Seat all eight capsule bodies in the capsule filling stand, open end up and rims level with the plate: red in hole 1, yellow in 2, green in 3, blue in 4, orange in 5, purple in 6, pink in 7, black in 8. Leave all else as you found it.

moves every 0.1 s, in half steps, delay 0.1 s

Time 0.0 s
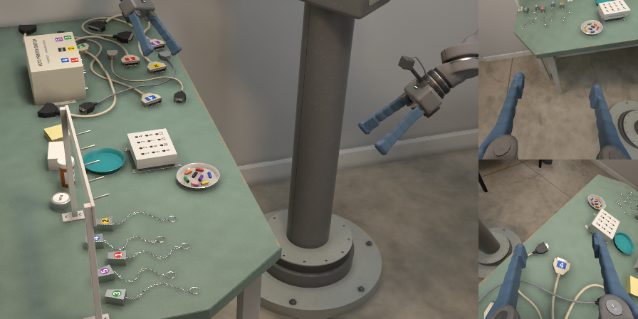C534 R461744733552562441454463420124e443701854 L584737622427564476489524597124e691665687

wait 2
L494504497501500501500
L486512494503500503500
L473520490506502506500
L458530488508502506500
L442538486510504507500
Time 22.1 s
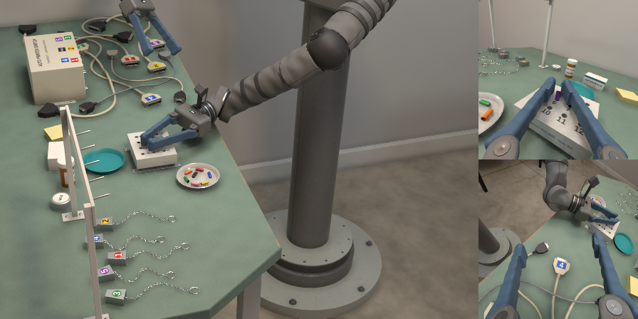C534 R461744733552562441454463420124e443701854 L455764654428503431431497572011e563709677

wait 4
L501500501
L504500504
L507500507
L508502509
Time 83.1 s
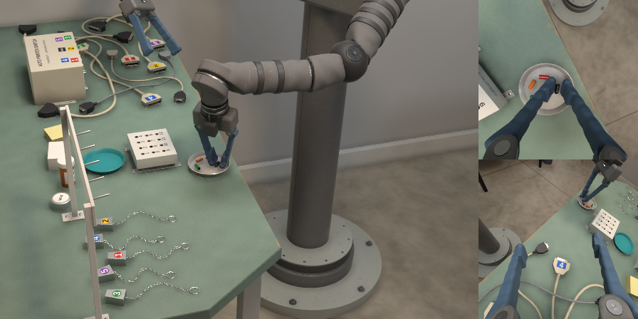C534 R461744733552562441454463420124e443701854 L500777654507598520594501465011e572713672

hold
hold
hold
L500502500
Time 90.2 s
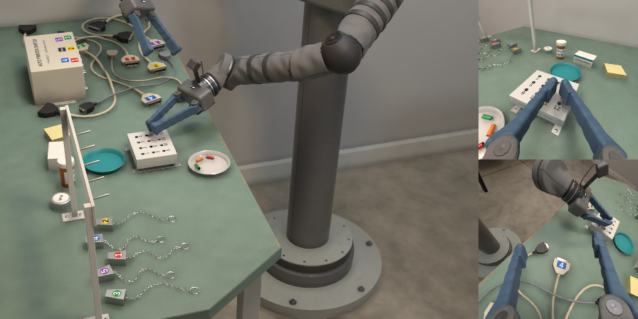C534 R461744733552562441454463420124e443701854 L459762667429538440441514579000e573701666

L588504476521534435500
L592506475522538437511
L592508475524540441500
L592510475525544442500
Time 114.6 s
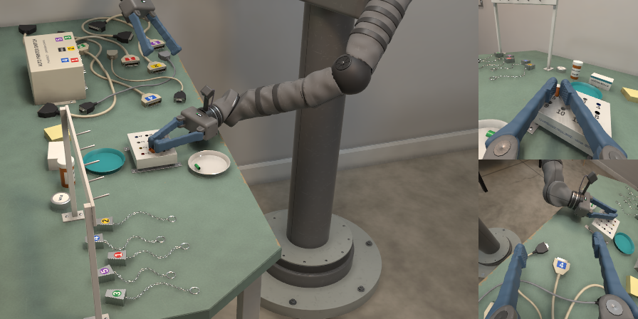C534 R461744733552562441454463420124e443701854 L460764651428501430430501572006e578725676

hold
hold
L500500500500500500506
hold
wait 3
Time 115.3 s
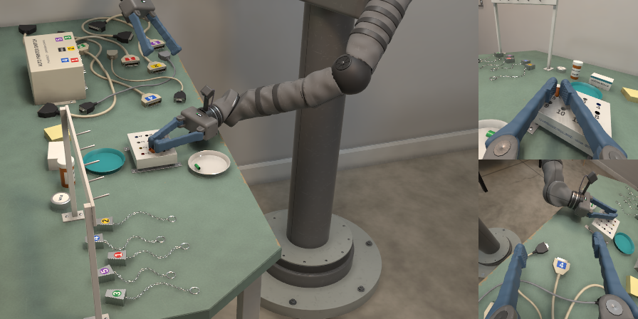C534 R461744733552562441454463420124e443701854 L460764651428501430430501572011e578725676

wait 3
L497500497
L493500493
L489502488
L488502487
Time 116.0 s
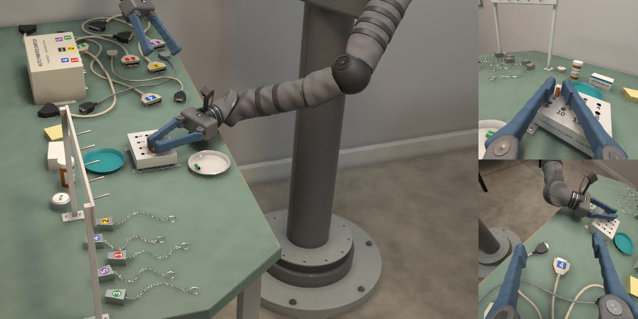C534 R461744733552562441454463420124e443701854 L459764650428501430430501572012e577725676

L488502487
L490502490
hold
hold
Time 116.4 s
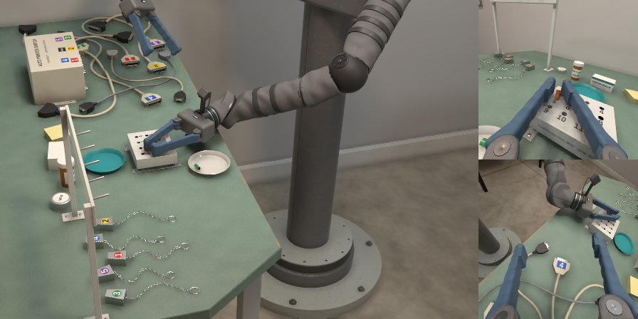C534 R461744733552562441454463420124e443701854 L457764648428501430430501572012e576724677

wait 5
L500500500500500500496
hold
hold
hold
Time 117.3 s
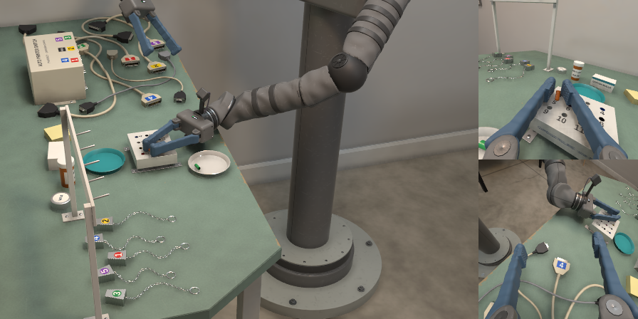C534 R461744733552562441454463420124e443701854 L457764648428501430430501572007e576724677

hold
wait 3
L501500501
L504500504
L507500507
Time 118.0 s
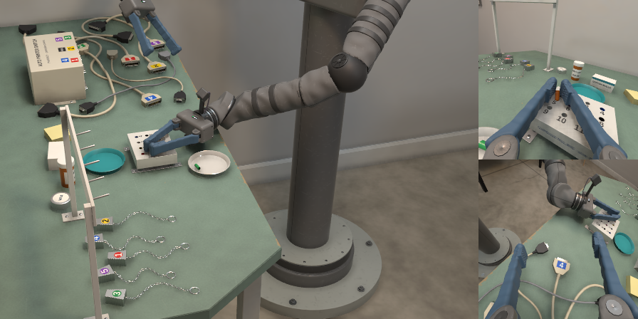C534 R461744733552562441454463420124e443701854 L457764648428501430430501572007e576724677

L508502509
L508502509
L508502509
hold
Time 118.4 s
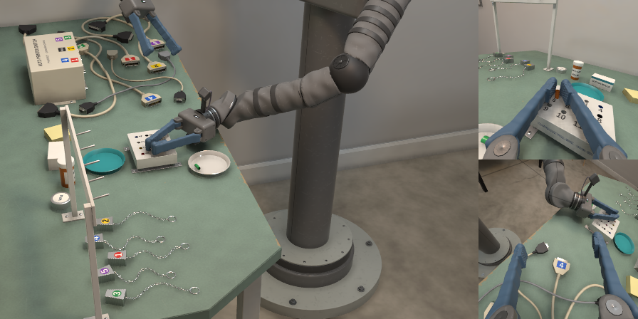C534 R461744733552562441454463420124e443701854 L458764650428502431431501572006e577725677

hold
hold
L503500500500500500505
Le499494496
hold
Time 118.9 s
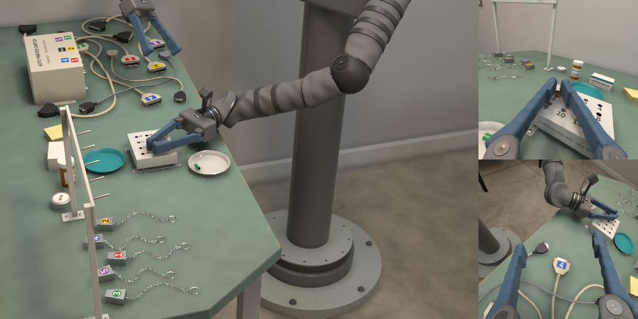C534 R461744733552562441454463420124e443701854 L459764650428502431431501572009e577725676

hold
hold
hold
L500492500507500490488
L501484499515500480500
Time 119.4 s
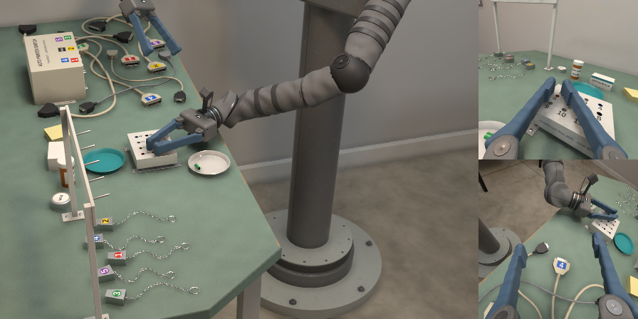C534 R461744733552562441454463420124e443701854 L459764650428502430431501572012e577724676

L509482495523502466500
L517486495532504455500
L534494495538506447500e530412435
L547496497541508444500e532400436
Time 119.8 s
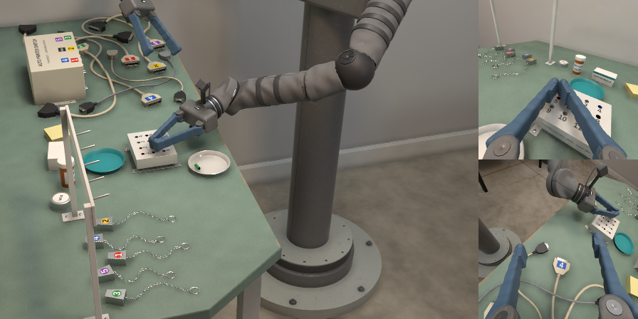C534 R461744733552562441454463420124e443701854 L461762649430523432431504573000e581715668

L561502497543510444500
L571504496543510444500
L576506496543510444500
L579508496545512443500
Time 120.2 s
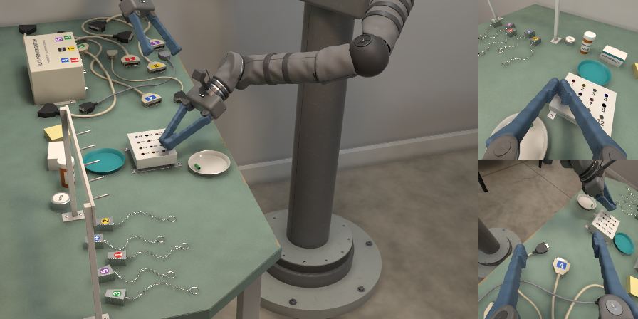C534 R461744733552562441454463420124e443701854 L470762648438556444437507577000e587699659

L576514496546512444500
L569520497546512444500
L557526498546512447500
L541532499545512451500
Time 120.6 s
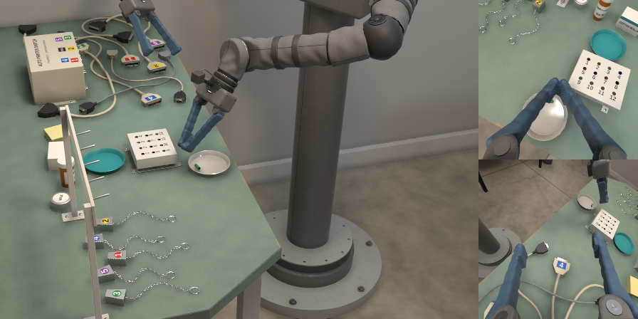C534 R461744733552562441454463420124e443701854 L481765648456582464444506582000e589687656

L525540500535510464500
L513546502523506478500
L506536503512504489500
hold
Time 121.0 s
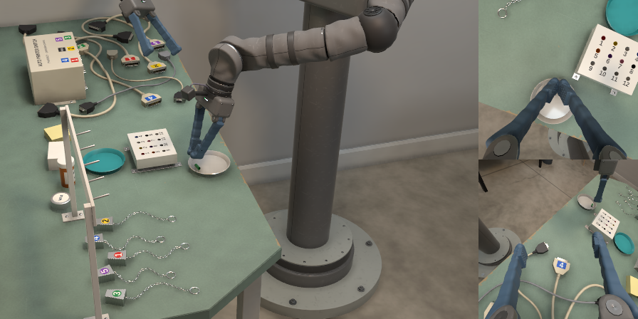C534 R461744733552562441454463420124e443701854 L486771648471594483449500586000e585687657

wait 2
L500502500
hold
L500502500
L501506499
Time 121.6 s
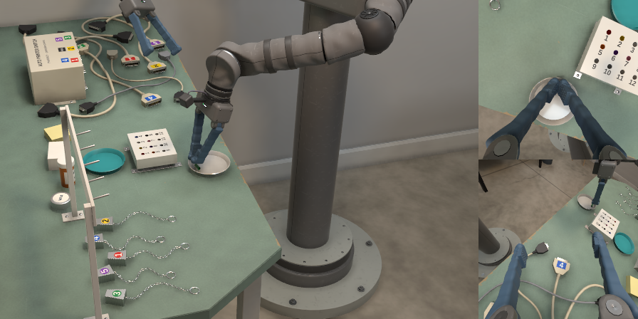C534 R461744733552562441454463420124e443701854 L486773648472595483449500586000e584688657

L501512499
L501518499
L501518499
L504514501
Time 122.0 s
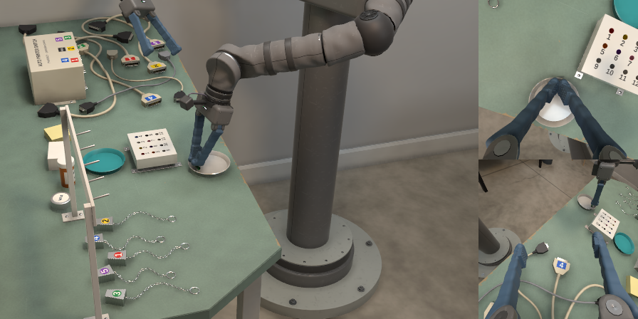C534 R461744733552562441454463420124e443701854 L486775648472595483449500586000e584689658

L510510504
L514506506
L515506507
L515506507
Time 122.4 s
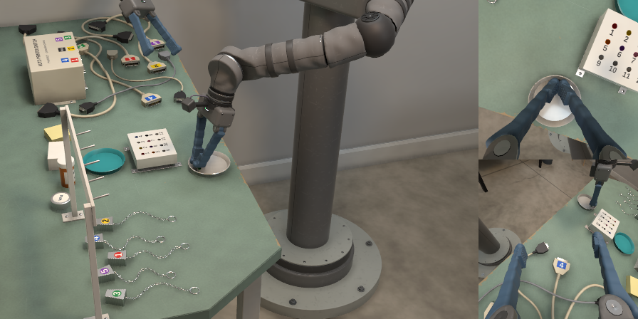C534 R461744733552562441454463420124e443701854 L487776648472594483449500586000e586690657

L517506509
L517506509
L517506509
L514506509
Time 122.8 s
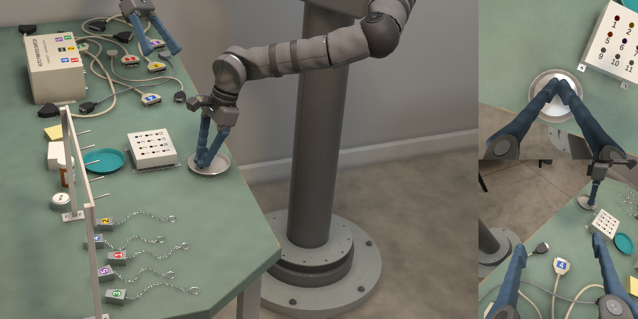C534 R461744733552562441454463420124e443701854 L490776650472594483449500586000e588690656

L514506509
hold
L507502504
L503498503
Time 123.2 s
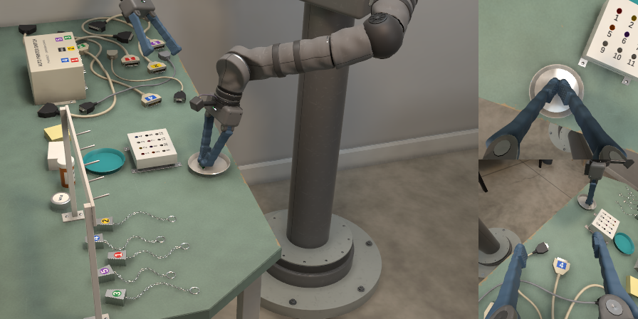C534 R461744733552562441454463420124e443701854 L492777651472594483449500586000e589690656

L501492501
L500488500
L500486500
L500488500
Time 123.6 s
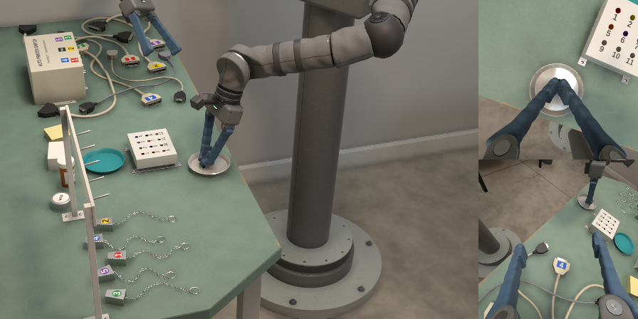C534 R461744733552562441454463420124e443701854 L492775651472595483449500586000e590689656

hold
hold
hold
hold
L500492497504482499511
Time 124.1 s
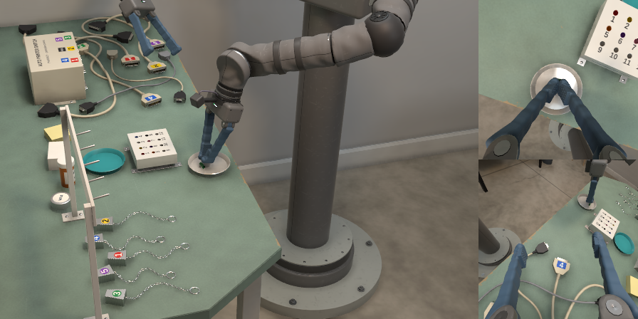C534 R461744733552562441454463420124e443701854 L492774651472595483449500586000e590688656

L501484496511464497500
L502482493518434496500e469472508
L500484492524410493500
L500490489526392492500
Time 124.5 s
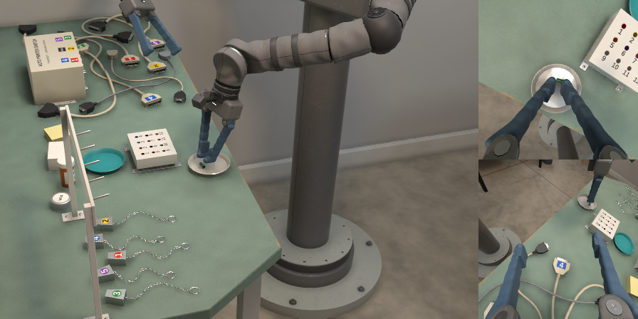C534 R461744733552562441454463420124e443701854 L492772650480597484423494563011e586685656

L496494487523382492500
L496498487519378490500
L496502490514376489500
L497502491510378490500e429484538
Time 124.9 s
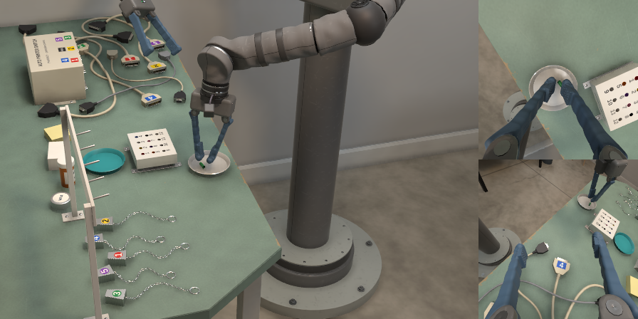C534 R461744733552562441454463420124e443701854 L491772648495599487400495502011e576683660

L500504494504386490500e431486538
L501506496502406490500e444490534
L501510499499430493500
L500508500499458496500
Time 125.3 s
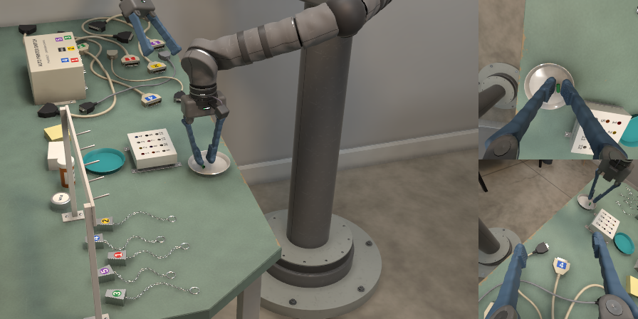C534 R461744733552562441454463420124e443701854 L492773647506599488411500454011e567681666

hold
hold
hold
hold
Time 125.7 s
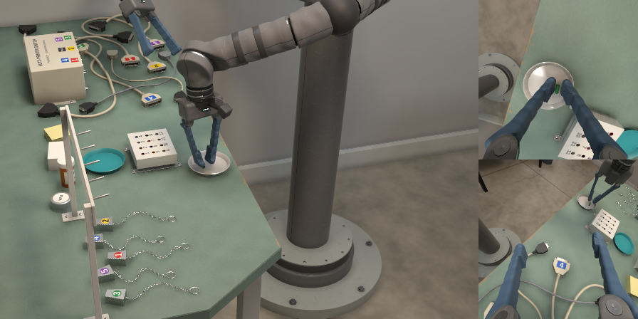C534 R461744733552562441454463420124e443701854 L492773647507599488414500449011e565682667

L500508500500502500500
L500514500500504500500
L500518500
L500518500500504500500
L500516500
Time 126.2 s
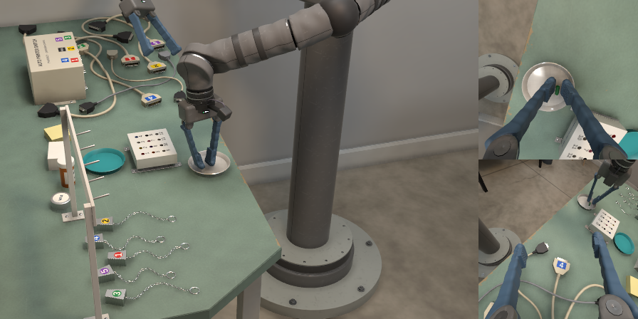C534 R461744733552562441454463420124e443701854 L492775647507599488413500450011e565683667

L500512500
hold
L500504500
hold
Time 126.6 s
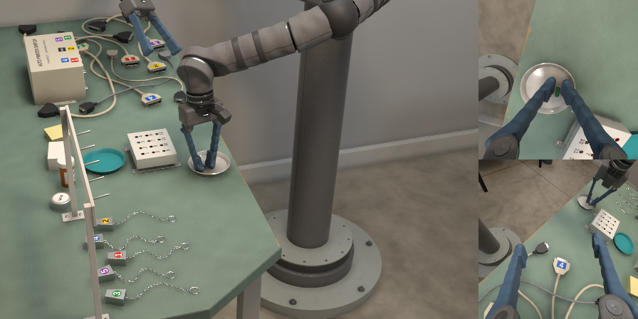C534 R461744733552562441454463420124e443701854 L492777647507599488413500451011e565684667

hold
hold
L500500500500500500497
hold
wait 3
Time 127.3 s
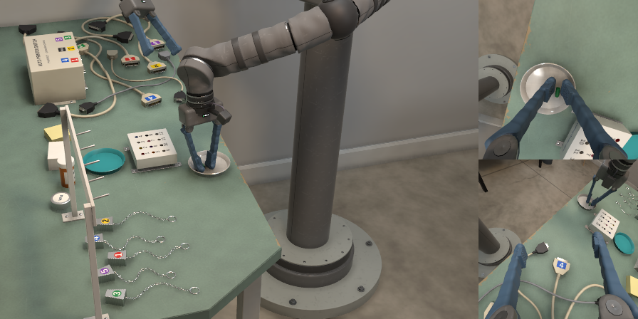C534 R461744733552562441454463420124e443701854 L492777647507599488413500451007e565684667

hold
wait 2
L500476500499502501500
L497454500496506504500
L493434498486520514500
